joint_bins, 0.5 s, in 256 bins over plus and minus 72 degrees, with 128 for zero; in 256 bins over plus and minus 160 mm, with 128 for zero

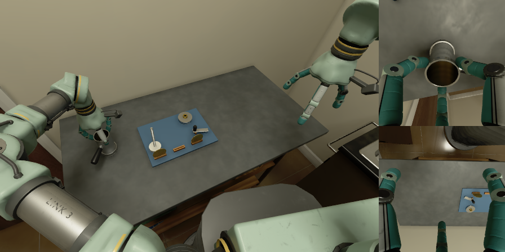R joints 116 43 -78 112 -113 139 126, 384 -199 333, -1 0 -100, 22 98 0, 142, tips 0 -82 147, 71 41 147, -71 41 147. L joints 110 57 -123 79 -103 90 -160, 526 455 99, 0 0 -100, -88 -48 -1, 52, tips 0 34 145, 28 -17 146, -30 -17 145. Torso joints 392. Base. Camera 63 215 697, 61 -13 -78, -17 -99 4

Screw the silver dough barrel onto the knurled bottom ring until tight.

128 128 128 128 128 128 128 255 128 128 128 128 128 128 128 128 128 129 129 129 128 128 130 139 127 128 136 129 137 123 129 120 123 129 128 128 128 128
